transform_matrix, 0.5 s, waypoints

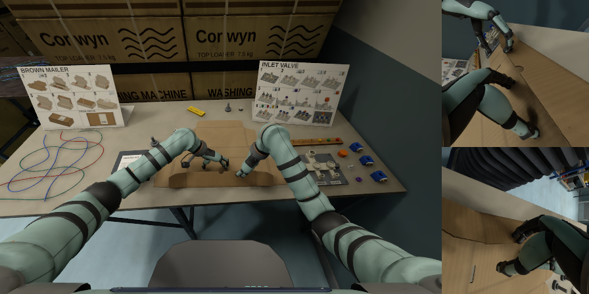R 423 -100 935, 47 1 -88, -66 67 -34, 48, tips 13 8 104, 18 70 105, 3 66 102. L 452 25 893, 2 -2 -100, -2 100 -3, 81, tips 12 8 103, 18 -89 104, 3 -90 105. Base. Head 0 49. Camera 79 0 1481, 64 0 -77, 0 -100 0
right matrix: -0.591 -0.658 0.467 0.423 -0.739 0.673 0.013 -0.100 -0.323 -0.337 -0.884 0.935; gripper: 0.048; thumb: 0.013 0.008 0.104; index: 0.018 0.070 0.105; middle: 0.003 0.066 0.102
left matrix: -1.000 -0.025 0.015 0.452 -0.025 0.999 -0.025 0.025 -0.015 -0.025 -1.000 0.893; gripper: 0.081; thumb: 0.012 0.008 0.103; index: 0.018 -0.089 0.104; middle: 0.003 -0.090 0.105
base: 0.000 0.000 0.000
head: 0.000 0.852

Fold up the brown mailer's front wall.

right matrix: -0.597 -0.650 0.471 0.398 -0.736 0.677 0.000 -0.101 -0.319 -0.346 -0.882 0.954; gripper: 0.051; index: 0.018 0.071 0.105; middle: 0.002 0.073 0.108
left matrix: -1.000 -0.016 0.002 0.453 -0.016 1.000 0.001 0.027 -0.002 0.000 -1.000 0.883; gripper: 0.070; thumb: 0.014 0.006 0.104; middle: 0.006 -0.084 0.108
